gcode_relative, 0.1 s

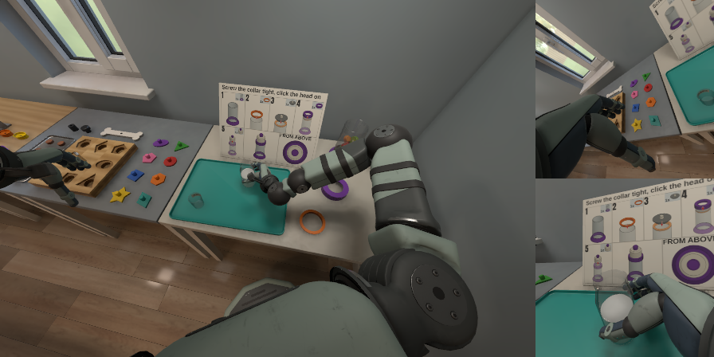R 540 -101 66, 54 62 -57, 75 -66 -1, 70, tips 12 1 105, 17 83 106, 4 84 105, -10 81 102. L 463 280 299, 0 -1 -100, -100 0 0, 81, tips 13 10 103, 18 -89 104, 3 -89 105, -11 -90 102. Base. Head -20 54. Camera 123 -24 612, 55 -20 -81, -34 -94 0

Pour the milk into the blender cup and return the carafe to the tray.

T1 G91 G1 X0.0 Y0.0 Z0.0 A0.0 B0.0 C0.0 S64.8
T1 M100 (thumb) 0.0 5.8 0.4
T1 M100 (middle) 0.0 2.1 0.0
T2 G91 G1 X-0.3 Y0.0 Z0.1
